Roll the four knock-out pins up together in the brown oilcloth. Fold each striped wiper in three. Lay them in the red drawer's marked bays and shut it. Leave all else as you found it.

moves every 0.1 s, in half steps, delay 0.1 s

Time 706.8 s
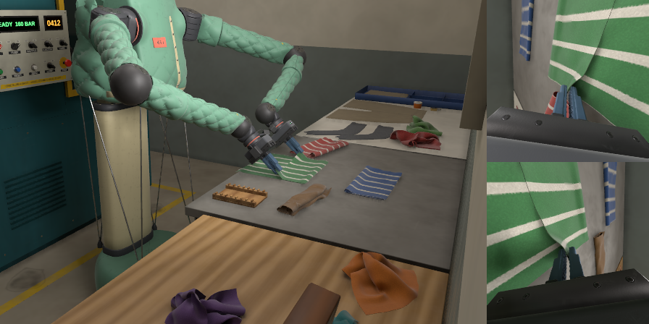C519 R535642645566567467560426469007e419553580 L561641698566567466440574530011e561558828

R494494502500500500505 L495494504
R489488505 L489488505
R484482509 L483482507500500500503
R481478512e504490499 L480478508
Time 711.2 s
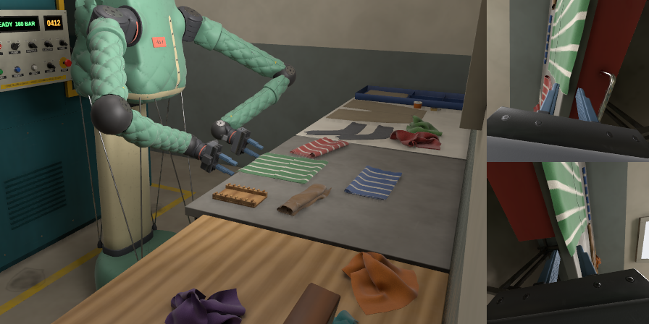C519 R495648664585530457527405486033e403577583 L521648717580530449474595516033e551581833

R515510493 L514512491499500496500
R512508492499500498500 L513506494
R509504495499500498500 L509504495499500498500
hold
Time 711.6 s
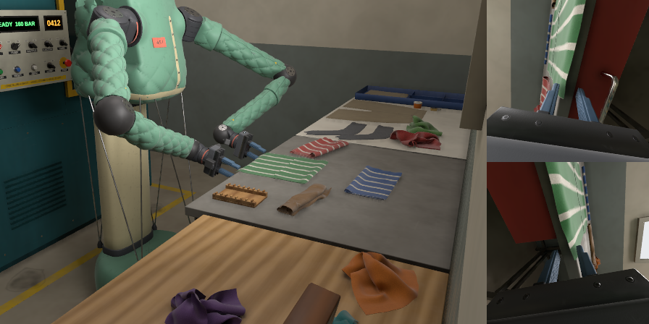C519 R498651662586528457525404488033e405578584 L524651715581528449476596515033e551582832

hold
hold
R500494500500500500494 L498494501500500500494
R500490500500500500487 L500492500500500500487
R500488500 L500490500
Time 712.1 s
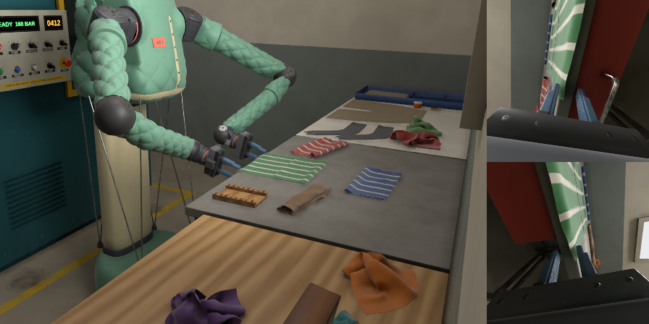C519 R498650662586527457525404488021e405577584 L525651715581528449477596515033e551581832

R500490500500500500493 L500490500500500500487
R502490499 L502490499
R502490499500500500495 L502488499500500500495
R500490500 L500488500
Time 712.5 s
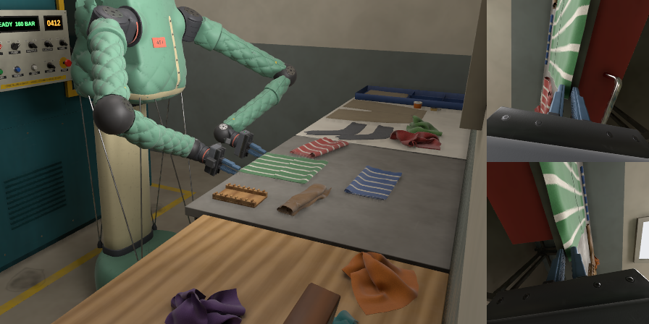C519 R499649662586528457525404488013e405577584 L525649715581528449476596515014e551581832

R500492500500500500495 L502490499499500498495
R502490499 L502490499
R502492499 L500494500500500500500
hold
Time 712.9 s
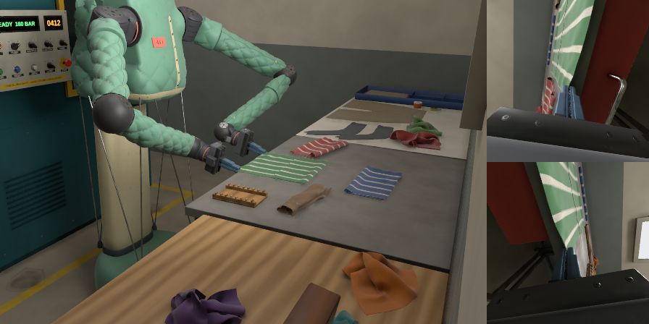C519 R499647661586528457525404488002e404576583 L525647715581527449477596515002e552580832

hold
hold
R499492502501500504500e508488498 L500492500501496504500e506492492
R501486502504500507500e508480493 L502486499505492509500
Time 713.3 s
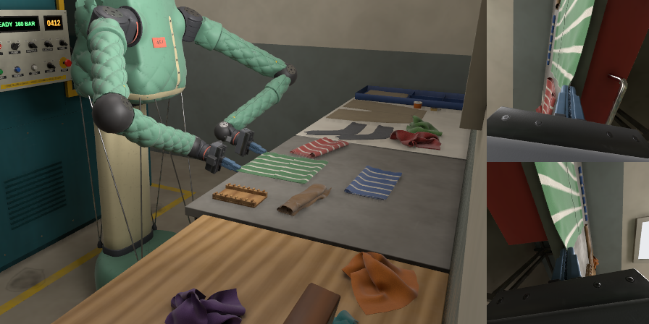C519 R499647661586528457525404488002e404576583 L525647714581528449477596515002e552580832

R504476499506500513500 L504478499510490514500
R504472499507500517500 L504474499513488515500
R504470499510500520500 L506468498513484515500
R503472497510502520500 L505470496514484517500
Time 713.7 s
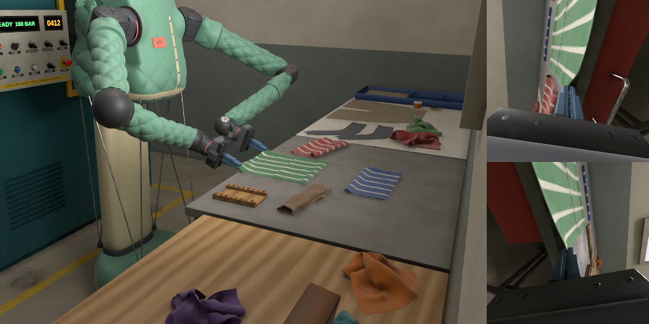C519 R500642661583538459534408483002e404569580 L527643714582539458466592519002e553578830

R505470496510502520500 L507470496512486517500
R508470498510500520500e509458489 L509470495512490519500e512478490
R513468494511500522500 L513468494513494521500e515468495
R516468491511500524500 L515468493513498523500e515462502
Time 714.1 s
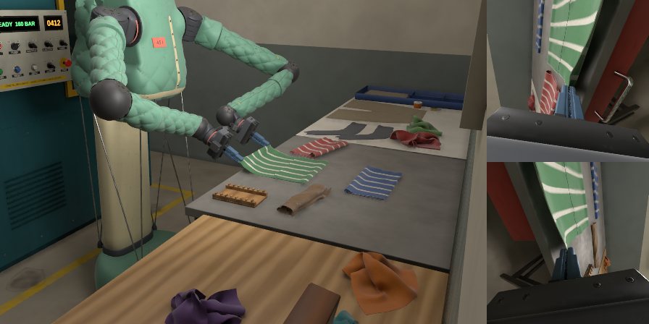C519 R502637660576553462547415476002e405561578 L528637713579553469453585524002e555573828

R517468493512500526500 L517468493512498526500
R517466493512500526500 L517466493512500526500
R517468493512500526500 L517468493512500526500
R517468493512500526500 L519468492512500526500
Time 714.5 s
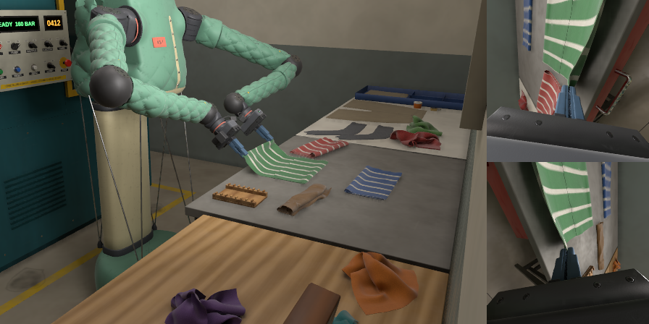C519 R505631658565568467561427469002e407551575 L532631711569568475439573531002e558566830

R519472492512500526500 L519472492511500524500
R520474492514500525500 L520476492511500524500
R522478489514500525500e523452499 L522478491512500526500
R524480489512500526500e525458501 L524478489512500526500
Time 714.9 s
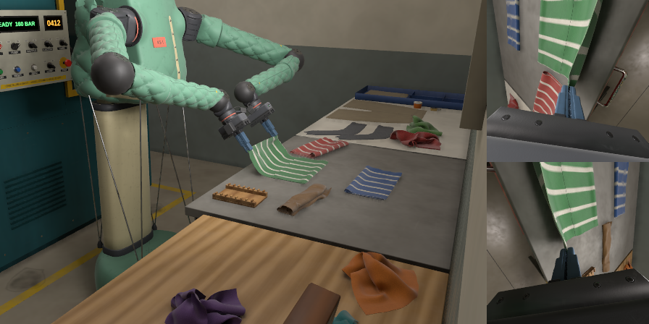C519 R509626656552581474573442463002e409542574 L537626709556581482427558537002e560560831

R524480490512500526500e526464502 L524480489514500525500e511470488
R522480489512500526500e525468505 L524480489513500523500e510474486
R522478489512500526500 L522480489511500524500e509476487
R522480489512500526500 L522482489512500526500
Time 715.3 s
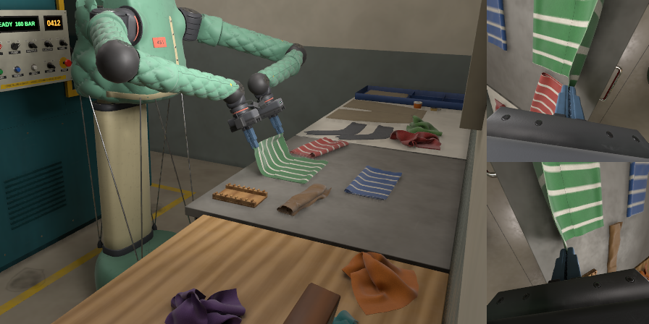C519 R514622653538590480581457459002e413536575 L541622707542590489419543541002e561555829

R524480489512500526500 L524480489512500526500
R524486489512500526500 L526484488512500526500
R526490488511500524500 L526488488512500526500
R527492487513500523500 L526492488512500526500
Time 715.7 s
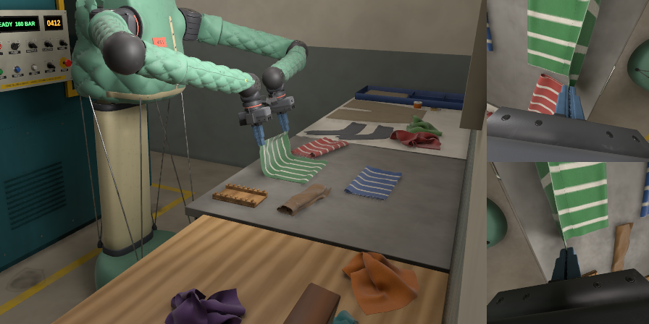C519 R520619651519598490587478456002e419530576 L547619704523597498413522544002e563551826

R527494487514500525500 L525494486511500524500
R524494489511500524500 L524494489511500522500
R515494493507500515500 L515496493507500515500
L504496499
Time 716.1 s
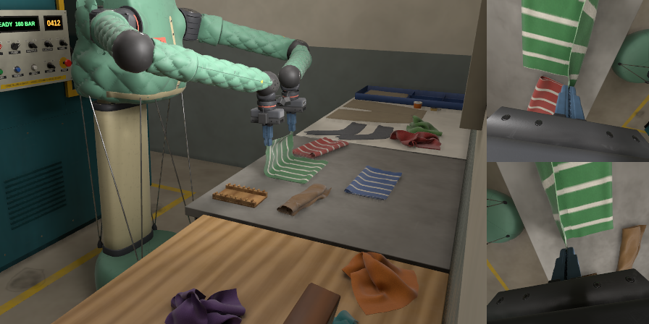C519 R526619648503600499589497455002e424530578 L552618701507600506411503545002e563550822

hold
hold
R509496495505500511500e527504513 L511496495505500509500
R522496489510500520500e542506521 L524496489510500520500
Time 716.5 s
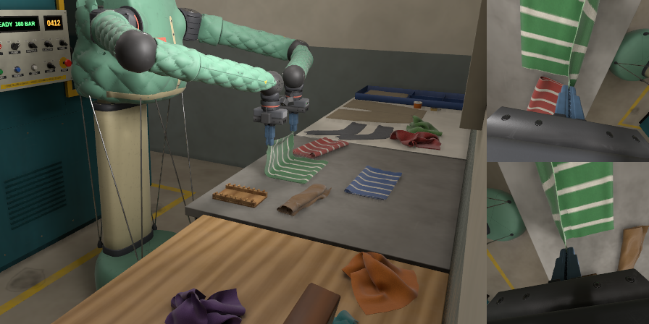C519 R526618648502600499589498455002e425530579 L552618701505600507411502545002e564550822

R531498486512500526500e549510525 L531498484514500525500
R531502486512500526500e552516528 L531502486514500525500
R529506487511500524500e555518529 L529506487511500524500
R529506487511500524500 L529506487511500524500
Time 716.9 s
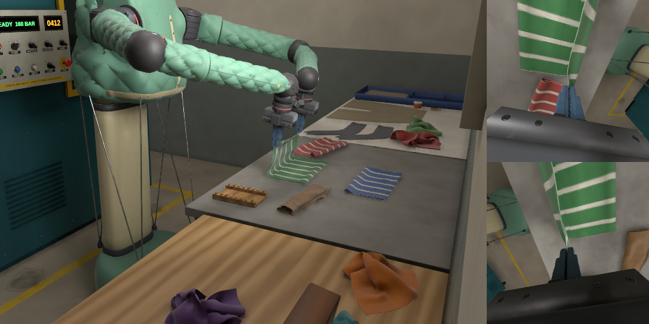C519 R531619645486599507588516456002e432530582 L558619698490598515412484545002e564550816

R529508487511500524500 L529510487511500524500e499516442
R531508484512500526500 L533508484511500524500e498508432
R531514484511500524500 L531512484513500523500
R531516486511500524500 L529514487513500523500
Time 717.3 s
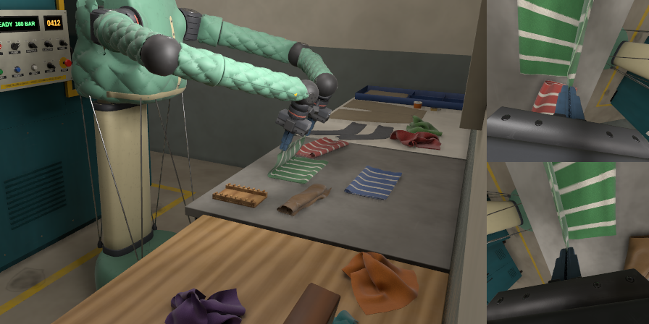C519 R539621641467593517583537458002e444535589 L566621694471593524417463542002e564553804

R527516487511500522500 L527516487511500522500
R524516489508500519500 L524518489510500518500
R520518490507500517500 L518520490509500516500
R519520492507500517500 L516518491507500515500e492506433
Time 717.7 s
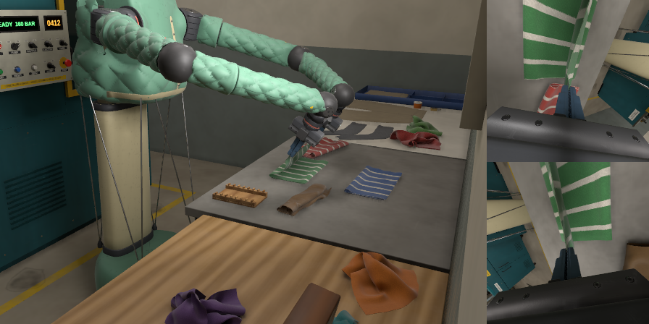C519 R545625638453585524576552462002e453540597 L572626691457585532424447538002e562557794

R516522491507500515500 L519520492507500515500e493494431
R519522492507500515500 L520520490509500514500e489498424
R516522491507500515500 L516524491509500514500e486504421
R515522493507500515500 L514522491507500515500e485502423
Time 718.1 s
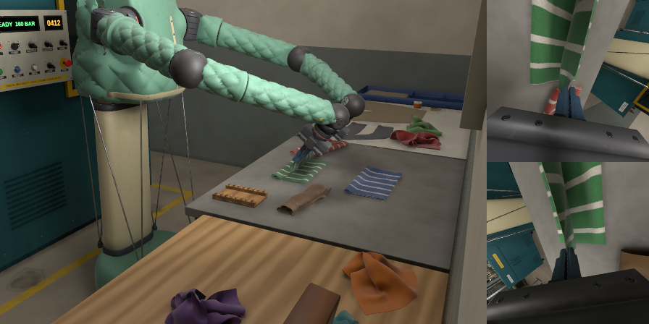C519 R549630636444578528570563465002e461546604 L576631689448577536431437535002e561555784

R511520495505500511500 L513518494505500509500e484506434
R507518496504500507500 L510516497504500505500
R505516496501500504500 L506516498503500503500
R505516496501500504500 L506518498502500506500
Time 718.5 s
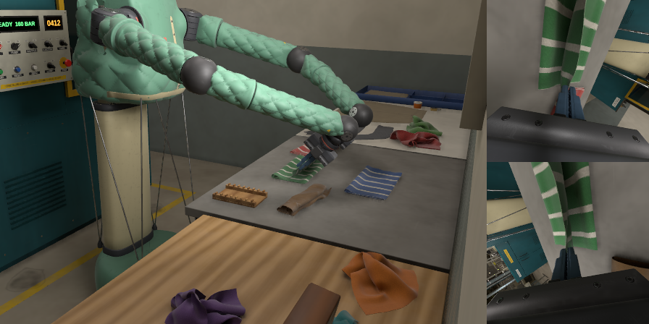C519 R552635635439573531565569467002e465550610 L579635688443572539435431533002e560555777

R506518498502500506500 L505518496502500506500
R505518496 L505518496
R504516499501498504500 L504514499502500501500
R501508498 L502508499
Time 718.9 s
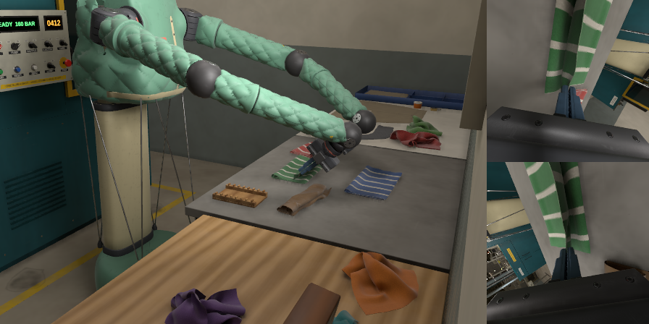C519 R554639634437570532563571468002e469554615 L581639687441570539437429532002e558559773

L498502501501502502500
hold
hold
L498496501
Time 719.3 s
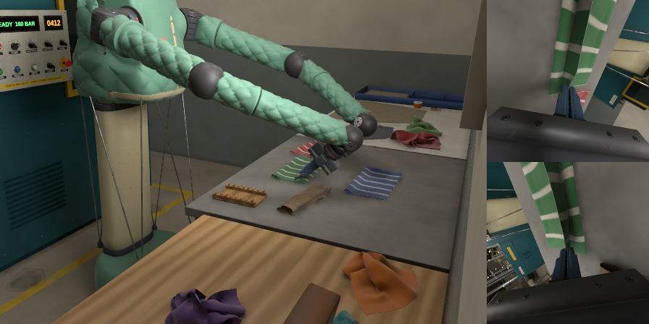C519 R554640634436570532562572469002e469554616 L581640687440569540438428532002e557559772

hold
hold
hold
R498498501 L500498500
